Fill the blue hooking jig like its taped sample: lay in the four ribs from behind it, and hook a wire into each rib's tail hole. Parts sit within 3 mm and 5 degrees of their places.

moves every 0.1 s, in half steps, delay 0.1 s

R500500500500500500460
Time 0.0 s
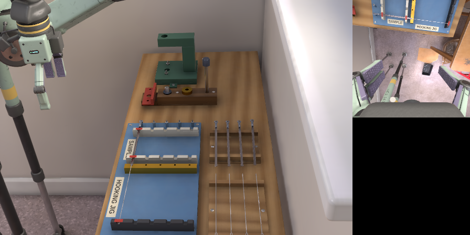C536 R419636463500600500504500400120e462599539

R507502503500508500460
R517506505500520500460
R534512510500530500460
R552518514500534500460e507526535
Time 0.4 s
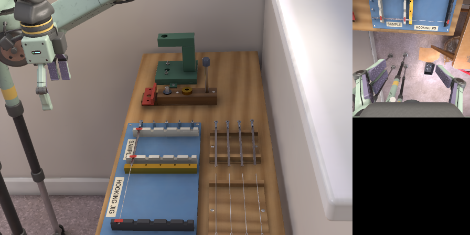C536 R421637463500600500495500400106e462601539

R567522522500534500460e498516555
R578524524500534500460e492508565
R582528525500536500460e493518560
R584528524500536498460e490512555
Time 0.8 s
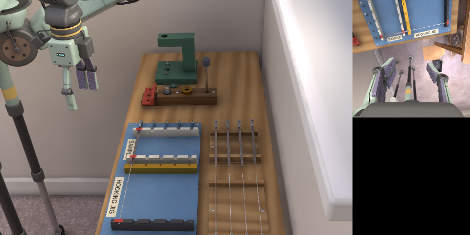C536 R435642468499600500470500405070e463606548

R582528525500536498460e491514549
R583528527500538498464e486504545
R583530527500538500500e491514538
R582526525500538500500e490508534
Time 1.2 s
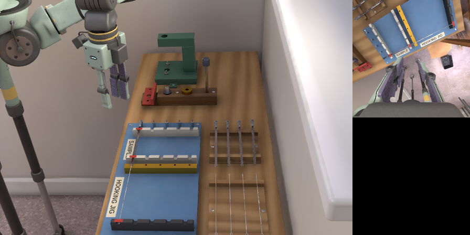C536 R454648473500600500444499417029e461609561

R584528524500540498500e492510530
R582528525500540498500e496516521
R582528525500538498500e495510517
R584528524500538498500e494502513
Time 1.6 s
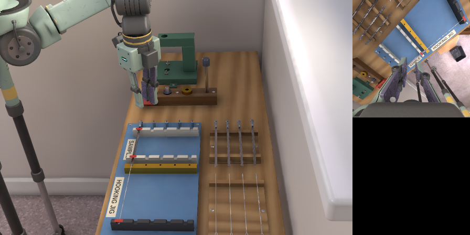C536 R472654479499600500423499436020e460612566

R582526525500538498500e500512508
R584528524500540498500e507528503
R580532523500538498500e508532500
R578536522500538498500e508530498
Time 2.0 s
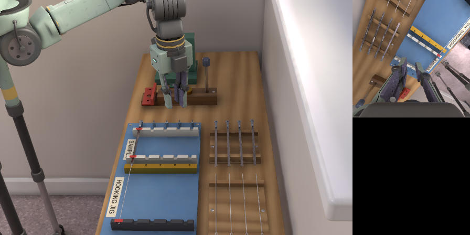C536 R489660484499600500409499459020e460617568

R576540522500538498500e509532496
R573542520500536498500e509530494
R562542516502536498500
R549544513502536498500
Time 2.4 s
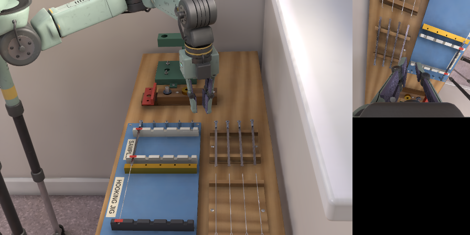C536 R503667488500600500402499481020e461622567

R534540508500534498500
R522538506500532500500
R513530504500524500500
R504522501
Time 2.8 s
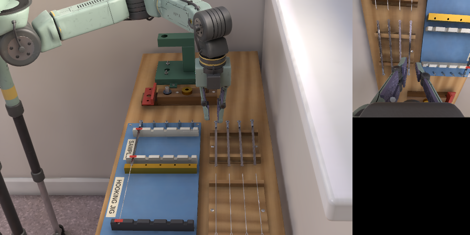C536 R509676490499600500400499506020e463628566

R502512500
R500504500500500498500
hold
hold
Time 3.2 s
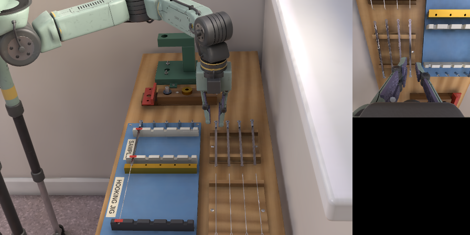C536 R510678490500600500400500507020e463629566

R500502500
R502518498
R502538498e500514502
R504556497e500520502
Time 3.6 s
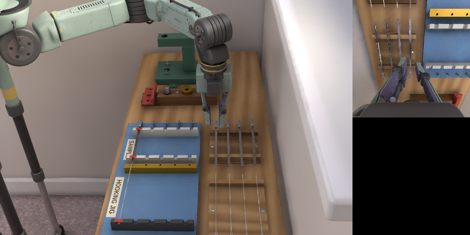C536 R510682489500600500400500507020e463631566

R504560499
R502552500
R500534500
R500522500
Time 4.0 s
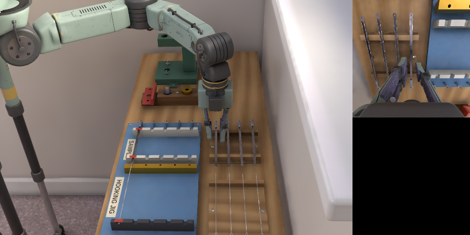C536 R510691489500600500400500507020e463635566

R500512500
R500506500
R500502500
hold
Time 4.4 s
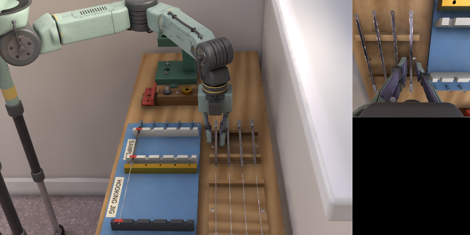C536 R510694489500600500400500507020e463637566

hold
R500500500500500500480
hold
hold
hold
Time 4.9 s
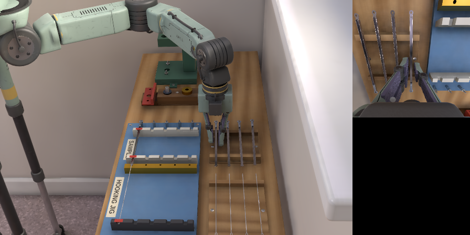C536 R510694489500600500400500507009e463637566

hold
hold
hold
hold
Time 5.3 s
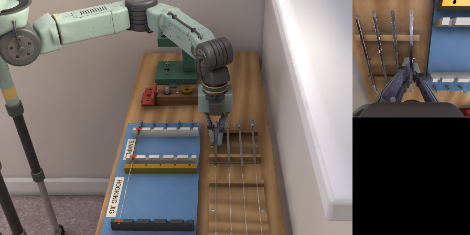C536 R510694489500600500400500507004e463637566

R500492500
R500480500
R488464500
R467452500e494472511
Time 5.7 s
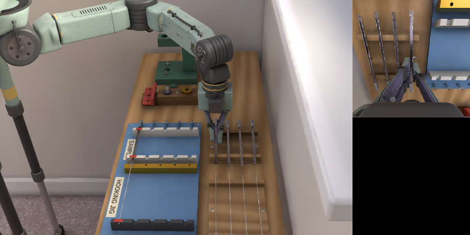C536 R510690489500600500400500507005e463635567

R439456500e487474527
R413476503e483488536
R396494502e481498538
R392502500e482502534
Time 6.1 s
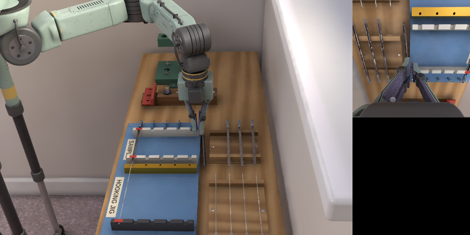C536 R496684489501600500400501507001e461632571

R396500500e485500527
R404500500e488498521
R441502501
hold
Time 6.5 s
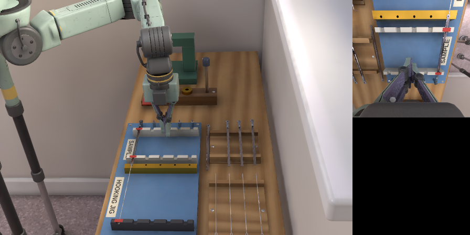C536 R476684490501600500400501508000e457632577

hold
R500500500500500500500
R500500500500500500513
R509500492
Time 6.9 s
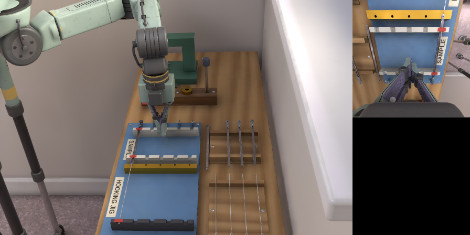C536 R475684490501600500400501507000e457632578

R519500482
R540500466
R561500447
R575502435
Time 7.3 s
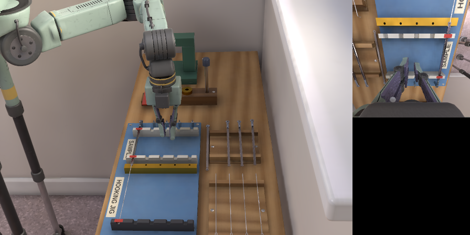C536 R482684483500600500400500507013e461632571

R582502427e533494418
R582502427e530490413
R578502432
R559520448
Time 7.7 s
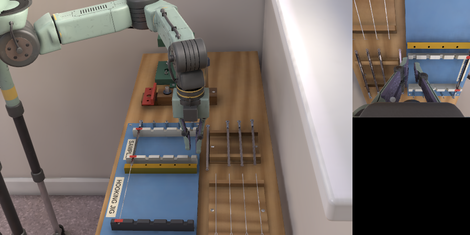C536 R497684470500600500400500507013e466631557

R531544472500498500500
R512548489
R504536497
R500520500
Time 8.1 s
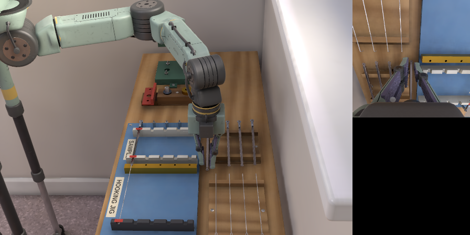C536 R503692465499600501400499506013e469635547

hold
hold
R500500500
R502504500
R502508500
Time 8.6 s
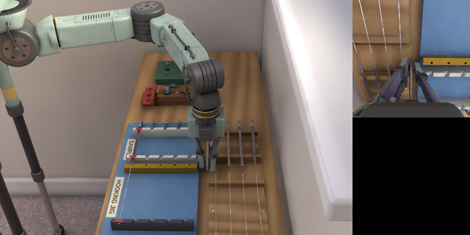C536 R503694465500600500400500506013e469636548

R500510500
R500510500
R500510500
R500510500
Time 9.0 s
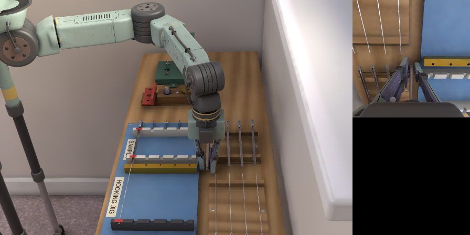C536 R503696465500600500400500506013e469638548

R500508500
hold
R500500500
hold
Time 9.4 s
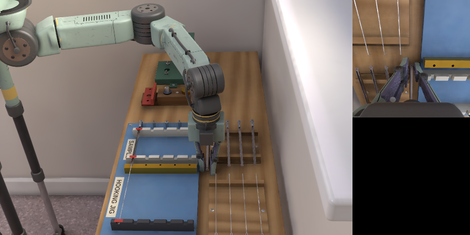C536 R503697465500600500400500506013e469638548

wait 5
R500502500
hold
hold
R500502500500500500487
hold
hold
hold
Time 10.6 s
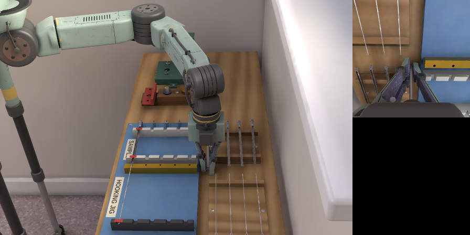C536 R503697465500600500400500506006e469638548

hold
hold
hold
hold
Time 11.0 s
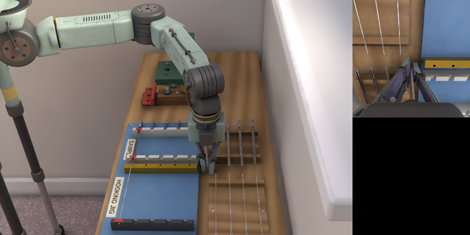C536 R503697465500600500400500507005e469638548

R500498502
R500494502
R500486500
R500478500
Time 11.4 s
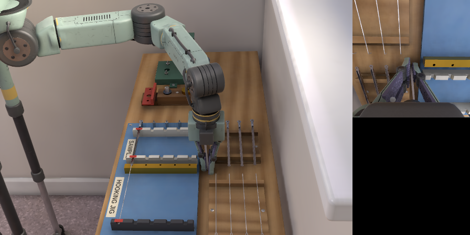C536 R503696465500600500400500506005e469638548

R500470500
R500462500
R500460500
R500462500
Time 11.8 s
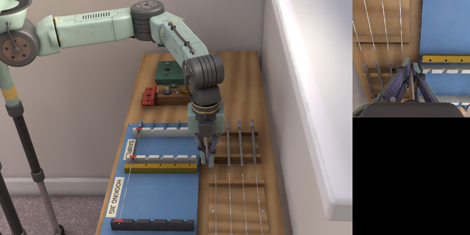C536 R503689465500600500400500506005e469635548

R500470500
R500478500
R500486498
hold
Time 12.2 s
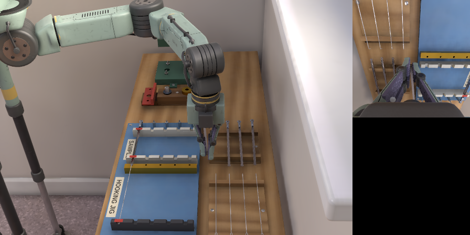C536 R503684465500600500400500506005e469633548

hold
hold
R498498500500502488500e496486513
R493496497500502478500
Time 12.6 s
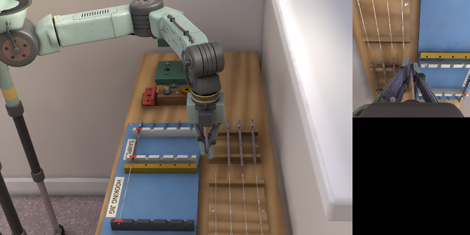C536 R503683465500600500400500507005e469632547

R489494496498502470500
R484496493498502470500
R480498492500502467500
R478498490499502465500
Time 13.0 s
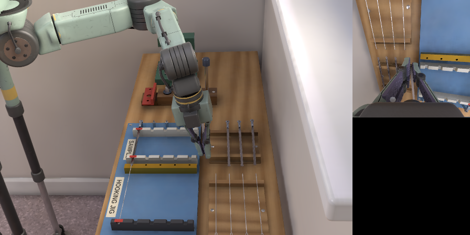C536 R501682464521598499403521508005e467629552

R475498488499502465500
R473500487499502464500e498476498
R473502487499502464500
R471502487499502464500
